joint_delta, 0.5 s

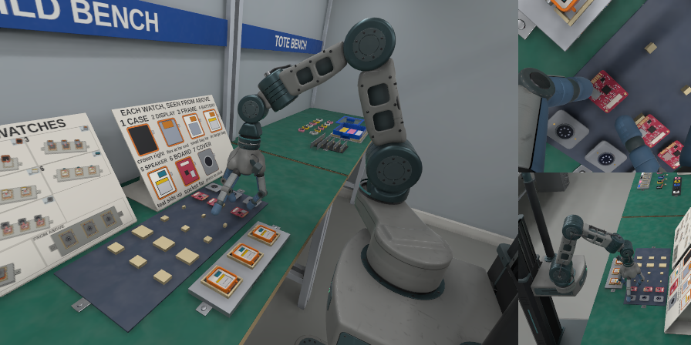R joints 64 -73 17 115 -9 46 16, 476 -62 851, 0 10 -99, 100 -3 0, 39, tips 0 -29 157, 124 0 138, 0 29 157, -124 0 138. Torso joints 525. Base. Camera 161 519 1253, 38 -82 -42, -88 -46 9

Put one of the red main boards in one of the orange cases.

R496500526510505465496501t500500500i500500500m500500500r500500500
